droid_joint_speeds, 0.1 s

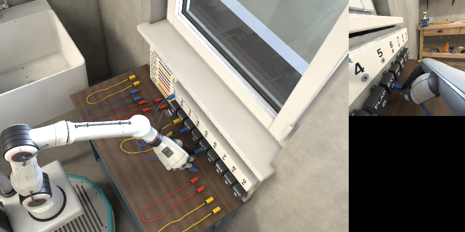R joints 11 4 109 -69 44 122, 682 -228 66, 64 -2 -77, -4 -100 -1, 0, tips 21 52 176, 23 77 179, 9 62 106, -14 57 94, -31 56 84. Torso joints 179. Base. Camera 226 -631 1248, 35 43 -83, 83 -56 7

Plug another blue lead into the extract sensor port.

[0.00, 0.01, -0.02, 0.01, 0.01, -0.02, 1.00, 0.000, 0.027, -0.009, 0.001, -0.032, -0.009, 0.000, -0.010, -0.030, 0.000, 0.000, -0.030, 0.002, 0.008, -0.037, 0.000, 0.000, 0.000, 0.00]
